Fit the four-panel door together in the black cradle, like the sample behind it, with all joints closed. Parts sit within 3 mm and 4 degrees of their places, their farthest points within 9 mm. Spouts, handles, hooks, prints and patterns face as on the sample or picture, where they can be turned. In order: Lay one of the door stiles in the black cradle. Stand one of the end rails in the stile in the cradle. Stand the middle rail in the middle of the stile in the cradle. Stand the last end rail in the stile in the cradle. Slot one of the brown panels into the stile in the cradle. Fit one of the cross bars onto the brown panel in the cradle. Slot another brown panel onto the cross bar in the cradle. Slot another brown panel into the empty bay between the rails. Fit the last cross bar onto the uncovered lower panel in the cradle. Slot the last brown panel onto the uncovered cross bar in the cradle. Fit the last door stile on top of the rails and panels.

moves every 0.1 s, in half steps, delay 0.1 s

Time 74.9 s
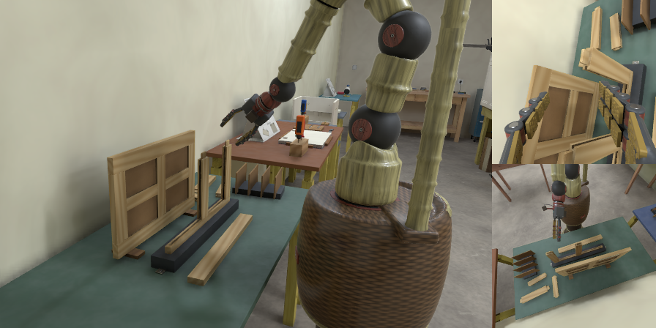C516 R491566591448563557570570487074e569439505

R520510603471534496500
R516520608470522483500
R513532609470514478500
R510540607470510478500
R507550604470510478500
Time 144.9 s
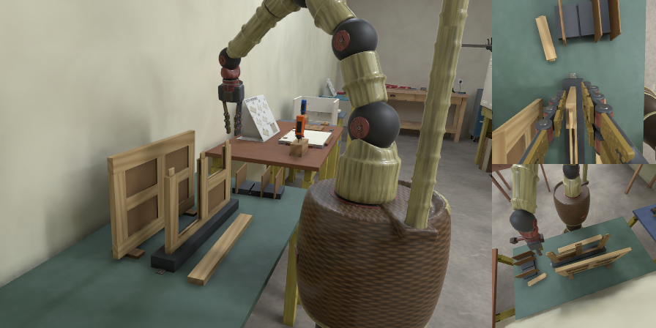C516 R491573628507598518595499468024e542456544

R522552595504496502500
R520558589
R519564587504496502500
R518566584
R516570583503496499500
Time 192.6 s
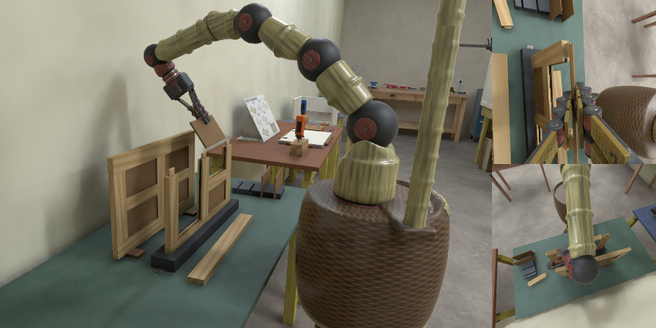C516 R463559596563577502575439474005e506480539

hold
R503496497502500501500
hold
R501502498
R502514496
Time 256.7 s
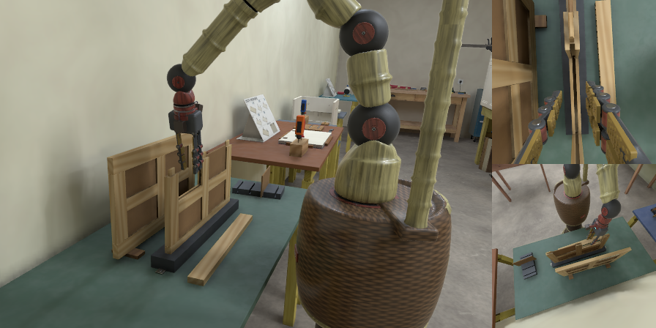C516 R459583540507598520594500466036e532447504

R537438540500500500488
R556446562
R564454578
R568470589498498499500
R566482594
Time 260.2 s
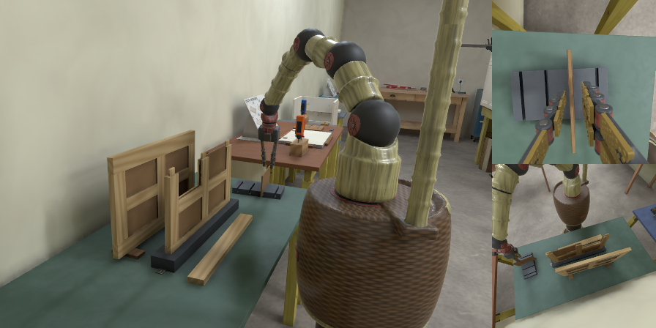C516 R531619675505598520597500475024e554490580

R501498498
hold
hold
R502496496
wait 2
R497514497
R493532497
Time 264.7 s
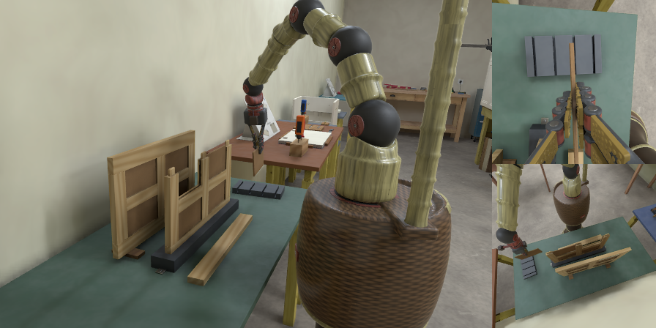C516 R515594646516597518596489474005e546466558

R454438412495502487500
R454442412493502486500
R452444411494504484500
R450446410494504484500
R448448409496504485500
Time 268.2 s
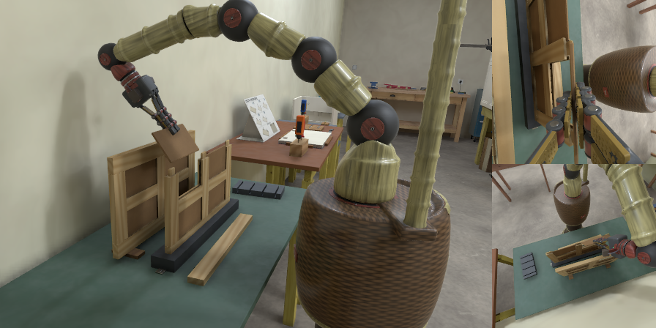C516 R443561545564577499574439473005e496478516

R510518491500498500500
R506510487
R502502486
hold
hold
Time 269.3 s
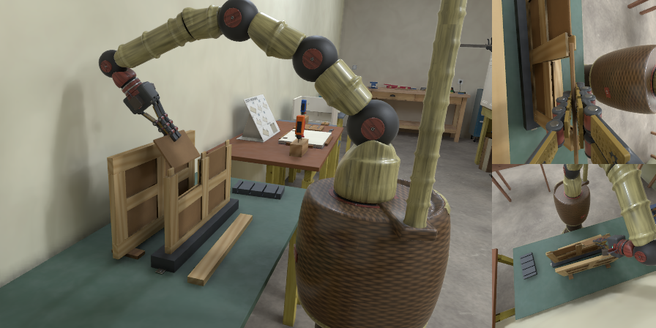C516 R444564543564577499574439474005e496477515

hold
hold
hold
R503498499
R505502502
R507504503
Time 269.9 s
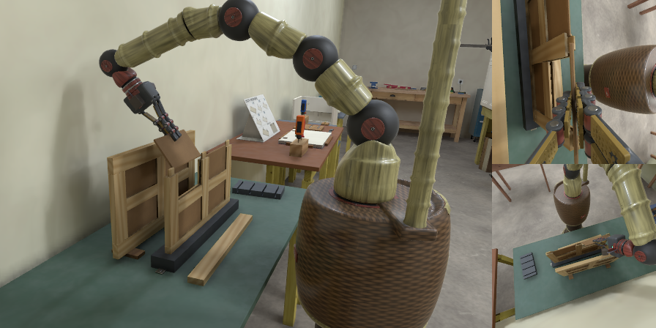C516 R444564544564577499574438474005e496477515

R509504504
R505504502
R504508500
R501510498
R502508496
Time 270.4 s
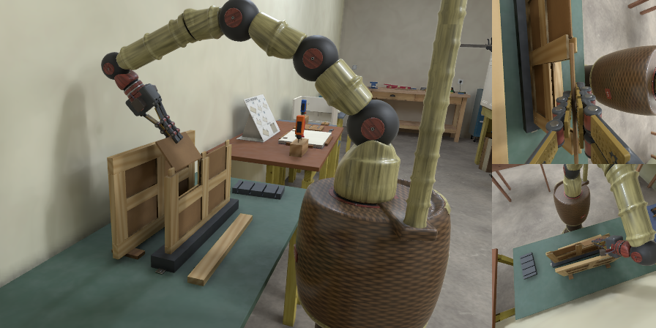C516 R445566545564577499574439474005e496478516

R503508497
R503508497
R503496497
hold
hold
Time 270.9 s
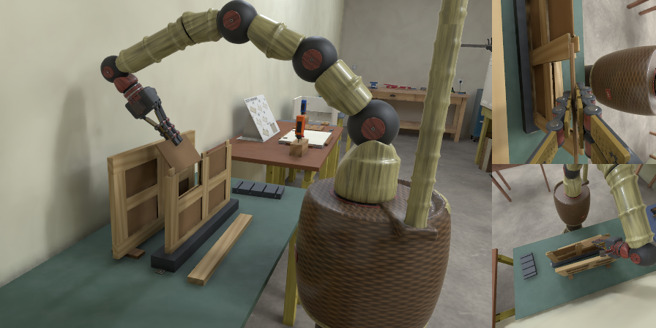C516 R445567544564577499574438474005e496478516

hold
R503496499
hold
R505494498502500505500
R513490495506500516500
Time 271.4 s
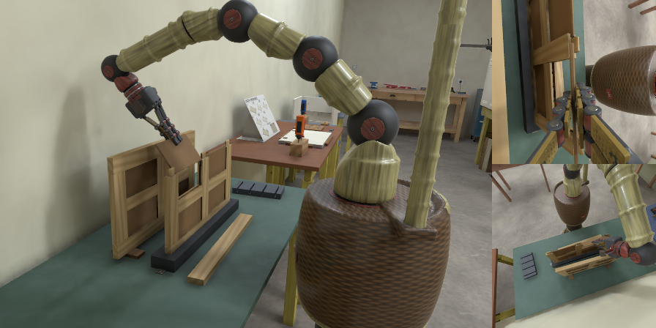C516 R445567545563578500575439473005e497477516

R522486490510500526500
R527484488510500531500
R527486488510500531500
R524488491510500531500
R522488490510500531500
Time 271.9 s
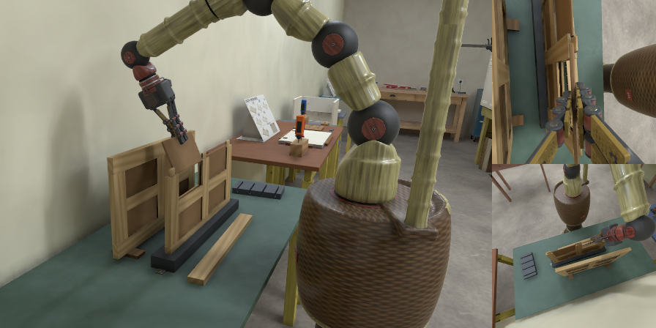C516 R451564542540591508588464469005e515458510

R525490489510500531500
R527492488511500529500
R526496490509500528500
R526498492508500526500
R523498493509500524500
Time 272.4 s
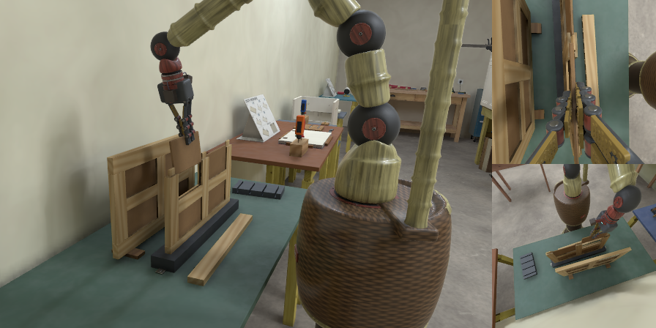C516 R457564540515598516594491467005e534445503

R518498493507500518500
R511496496504500511500
hold
hold
hold
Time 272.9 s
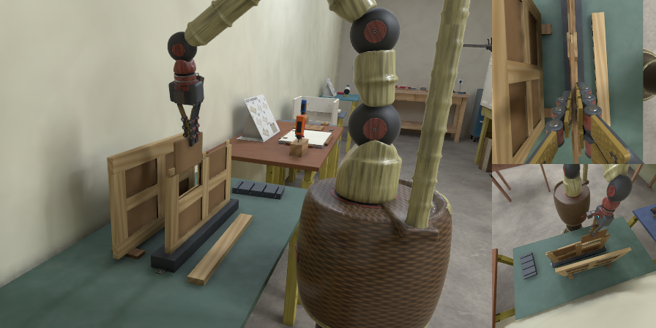C516 R459564539506598520594501467005e540442501

hold
hold
R504496500
hold
hold
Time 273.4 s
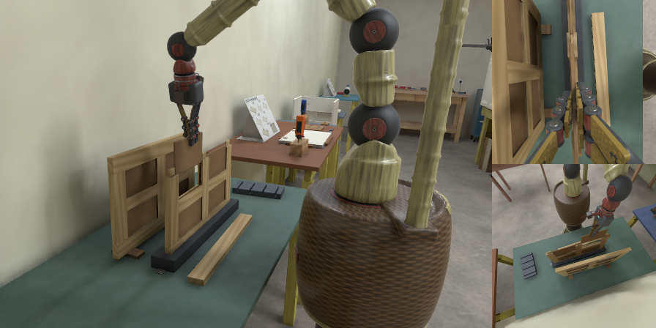C516 R459564539506598520594501467005e541442501

R502514501
R502532501
R504544502
R502544501
R502546501
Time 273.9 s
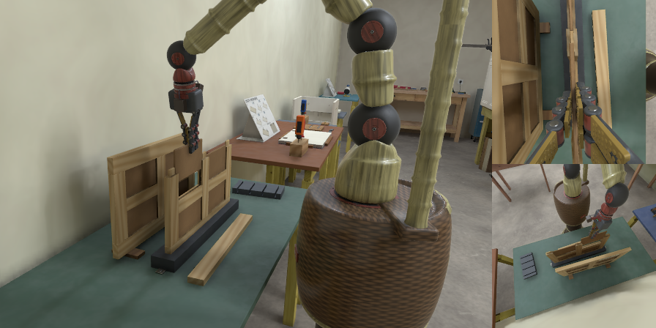C516 R459573540507598520594500466005e537445502

R502544501500500500500
R502540501
R503532499
R503518499
hold
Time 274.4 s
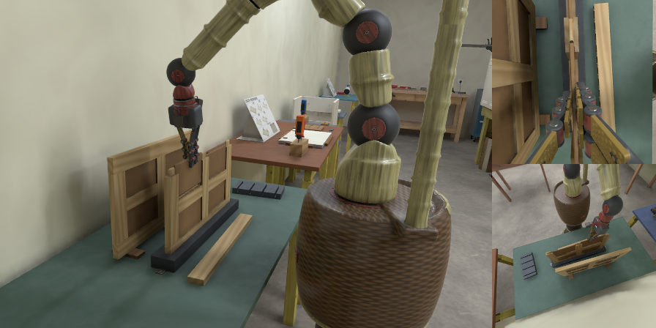C516 R459583540507598520594500466005e532448504

hold
hold
hold
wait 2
R500498500
hold
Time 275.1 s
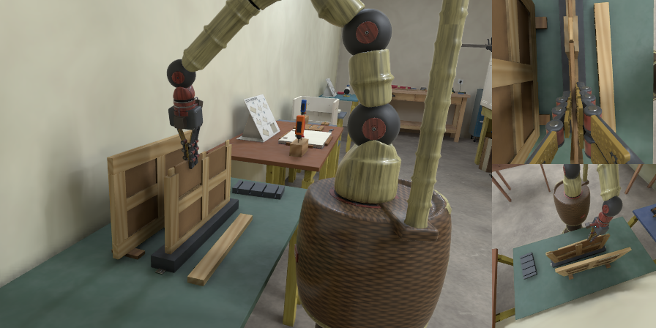C516 R458583540507598520594500466005e532448504

hold
R503496499
hold
R503498499
R503504499
R503508499
R503510499
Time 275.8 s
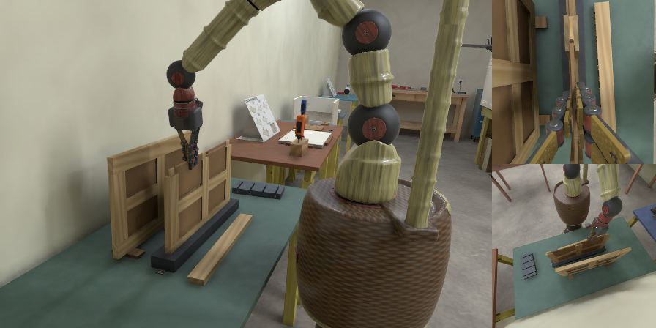C516 R458584540507598520594500466005e531449504

R503508499
R503508499
R503508499
R503510499
R503496499
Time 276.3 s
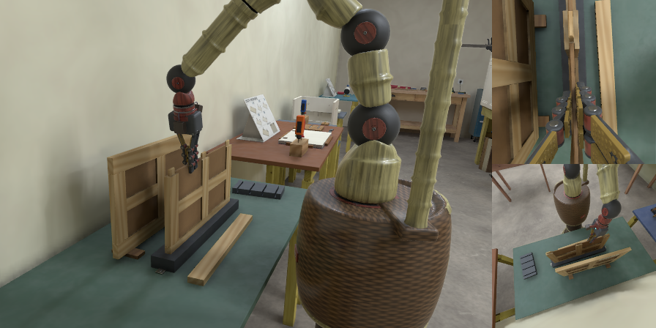C516 R458586540507598520594500466005e530450504

hold
hold
hold
hold
hold
R503496499500500500516
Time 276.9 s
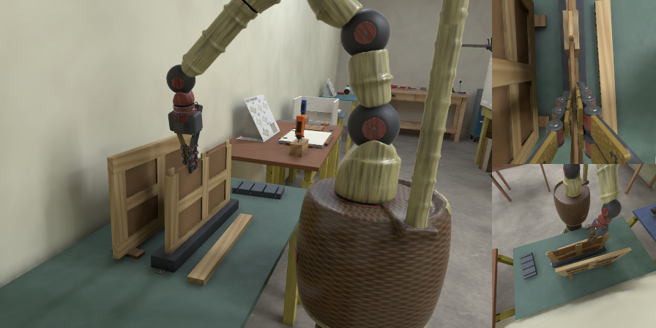C516 R458586540507598520594500466005e530450504

hold
R502498501
hold
hold
R503496499
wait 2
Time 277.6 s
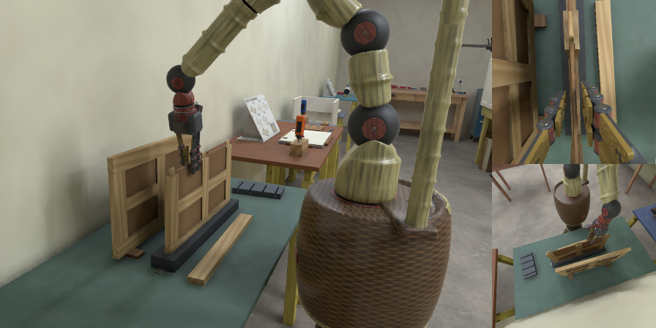C516 R458586540507598520594500466022e530450504

R503494499
R503476499
R503456499
R508442497
R521444496500500500540
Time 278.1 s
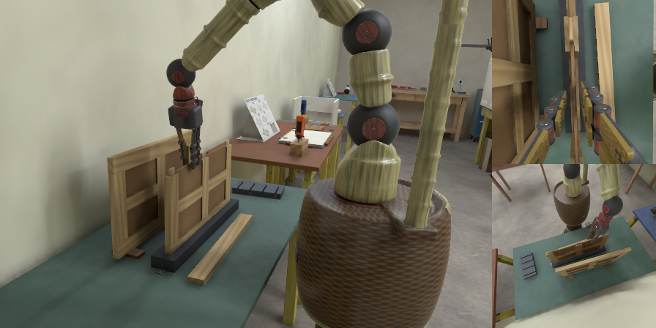C516 R459579540507598520594500466022e534447503

R550454491500500500540
R577470488500500500540
R593504493498500499540
R591538503496500500540
R573572513494500499540
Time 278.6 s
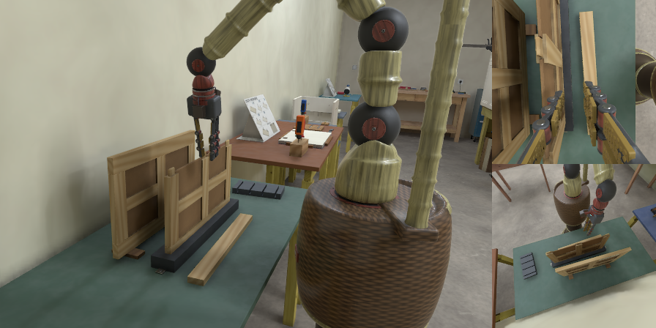C516 R477577538506598519594500467037e548441500

R552588521493500501537
R536598527490500502500
R531600529489498504500
R526598531489498504500
R524598530489498504500
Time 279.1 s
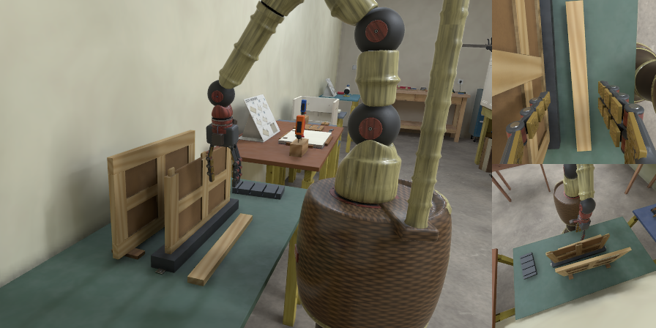C516 R486602545504599510595499468074e539449511

R522598529489498504500
R522600529491496505500
R523596528493498506500
R528592521494498504500
R520580513497498503500
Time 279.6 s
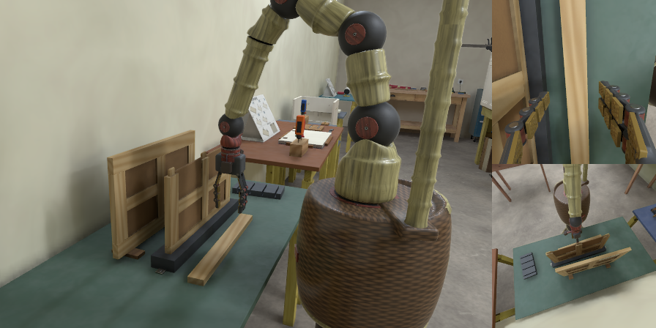C516 R492628553501600501595499469074e528464527

R514570504
R504560500
R503550497
R501528498
R501508498
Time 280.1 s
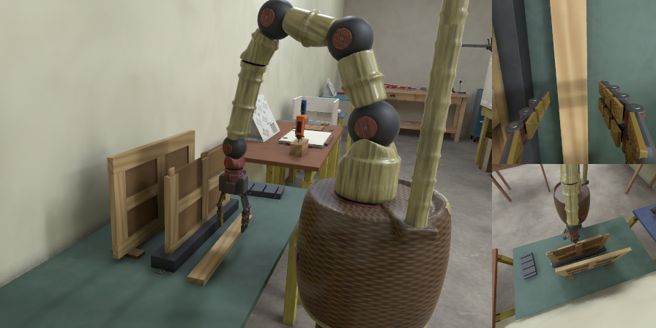C516 R493644554501600500595499470074e521476534

hold
hold
hold
R500512500
R497526501
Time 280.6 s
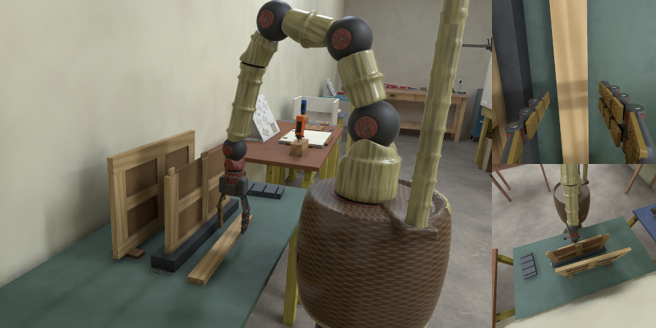C516 R493645554500600501595500470074e521477534

R500532500
R501524498499500502500
R503512497
hold
hold
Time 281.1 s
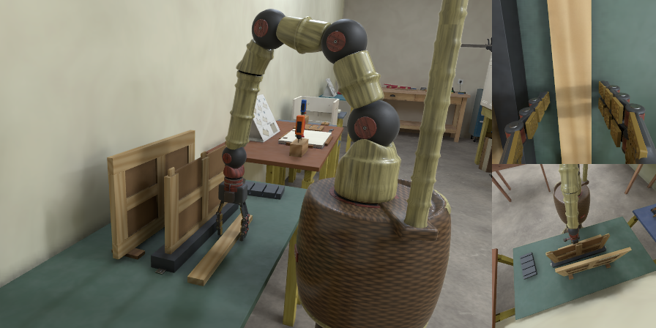C516 R493650554500600500595500470074e518481536

R501496498500500500460
R501498498500500500460
R501498498500500500460
hold
R503496499500500500460
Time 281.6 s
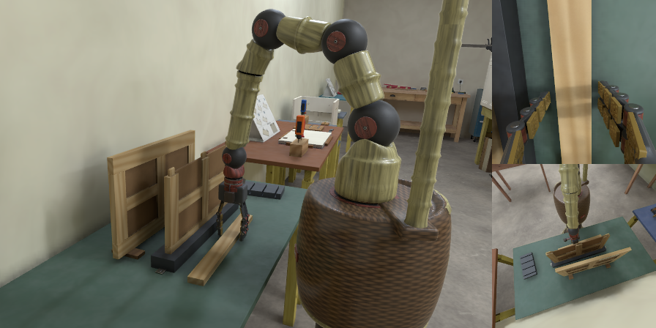C516 R493651554500600500595500470065e518482536

R503496499500500500460
R501496498500500500460
R501496498500500500460
R501496498500500500490
R503496499500500500490
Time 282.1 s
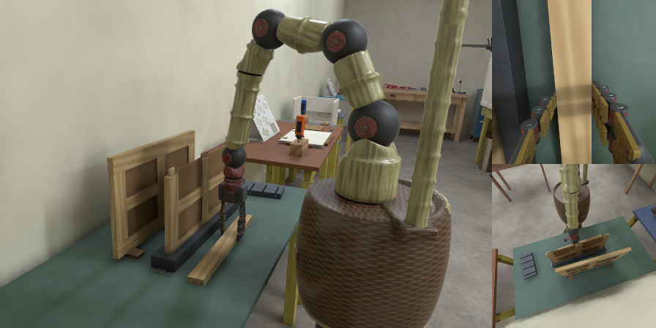C516 R493650554500600500595500470049e518482536

R503496499500500500490
hold
hold
hold
hold
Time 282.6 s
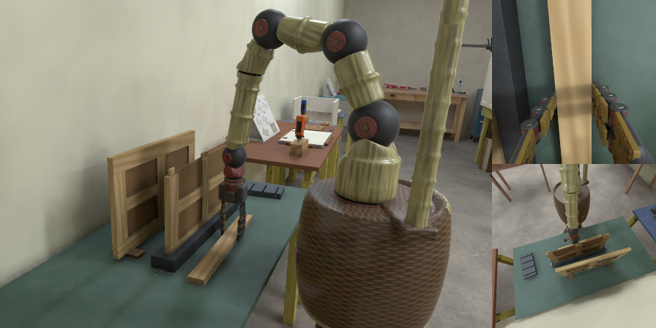C516 R493650554500600500595500470049e518481536

hold
hold
R507478499499500497500
R521460498498502495500
R546452499494510484500
R577456494489520471500
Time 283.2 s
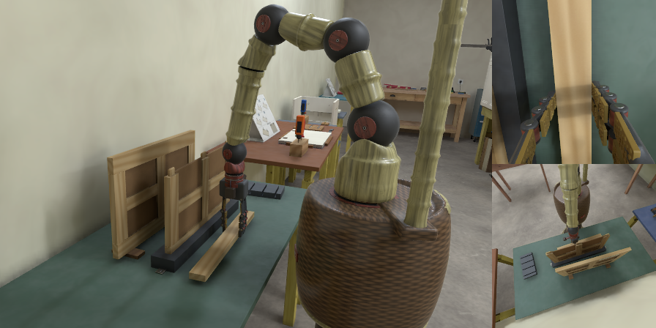C516 R497645554505600498594494468049e521477535

R583460495482532466500
R579460493480542465500
R575464494478546466500
R572464495477546468500
R570466496473546473500
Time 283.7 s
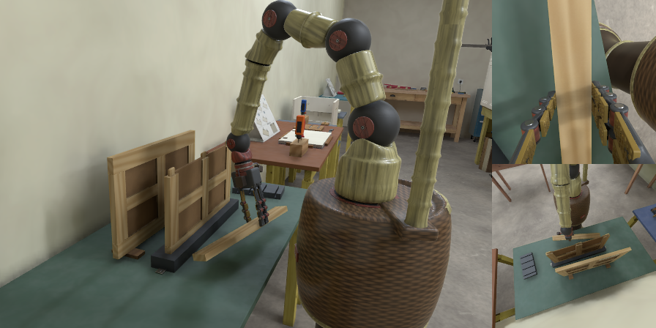C516 R517636553529592475572462442049e526475543

R568468495472548475500
R564470498468548477500
R564472500468546479500
R564476504466546483500
R560480507465546485500
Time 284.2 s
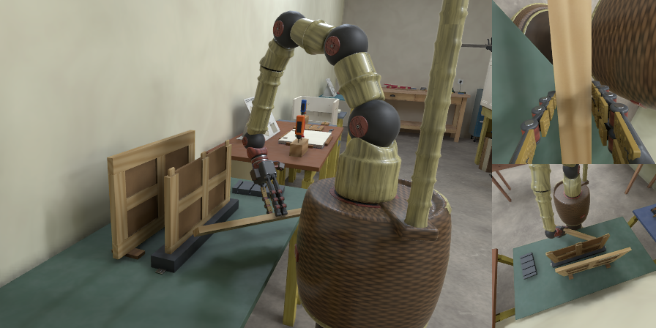C516 R534629554527575439534433434049e538482561

R560482509464546488500
R561484511465546491500
R559488515466546494500
R558494517464546497500
R557498521463546499500
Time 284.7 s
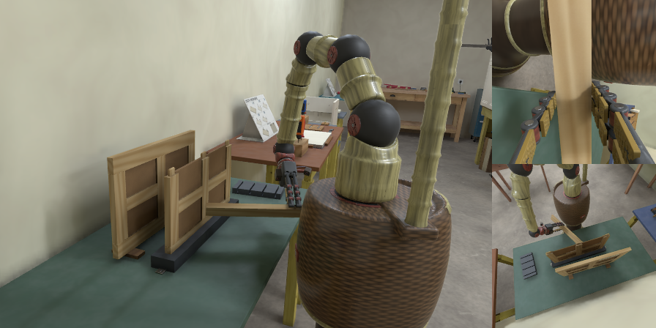C516 R549626558500549413503413451049e560496580

R555502524464548502500
R551508529467548505500
R546516534467548510500
R540526539468548512500
R530536542470548513500
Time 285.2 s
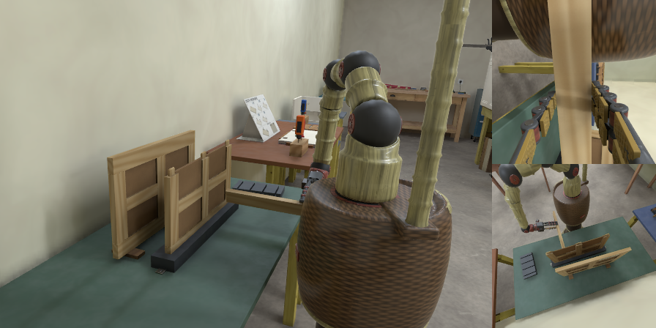C516 R561630567459519411493402482049e589519592

R513548545476550514500
R497556542484550512500
R483556534492544509500
R476546524497534503500
R479526513500518500500
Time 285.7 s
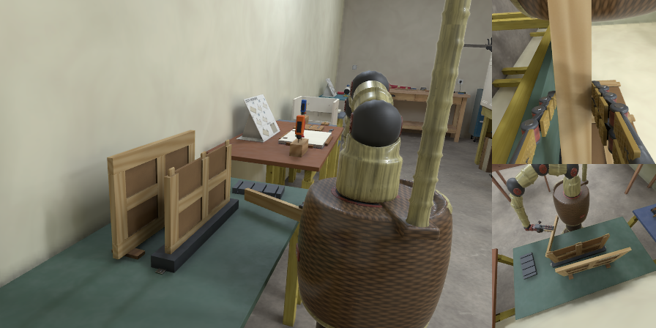C516 R561643577426502433498400499049e606543592

R489508504503506499500
hold
hold
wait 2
R497496497
R495496496
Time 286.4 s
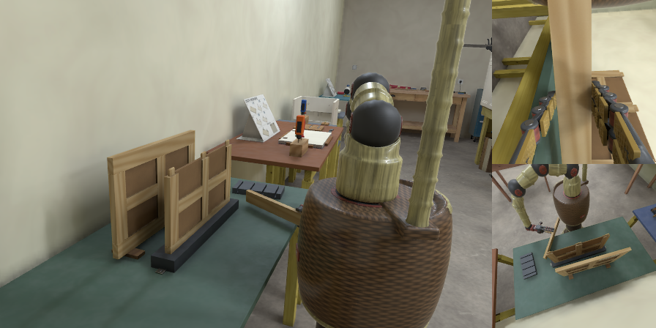C516 R560645578424503435497400498049e606543592

hold
hold
hold
R502506501
R504516502501500503500
R504520502
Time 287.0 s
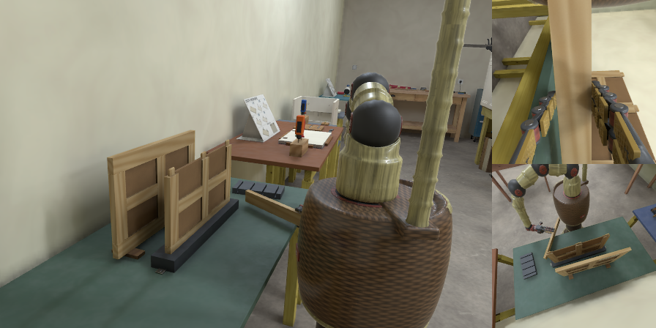C516 R560646578424503435497400498049e606545592

R502516501501502503500
R502508501
R501502498
hold
R499496497502500501500
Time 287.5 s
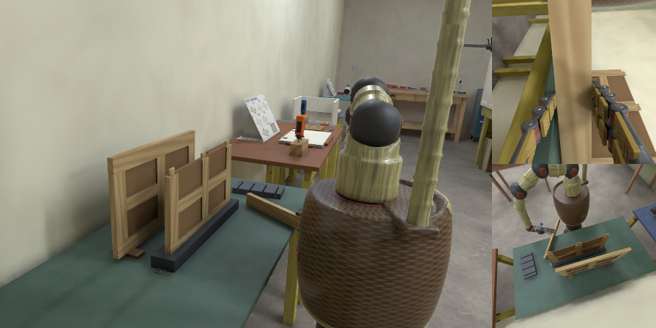C516 R560649579424502435499400498049e607548592

hold
R499498497
R499502497
R501506498
R501508498
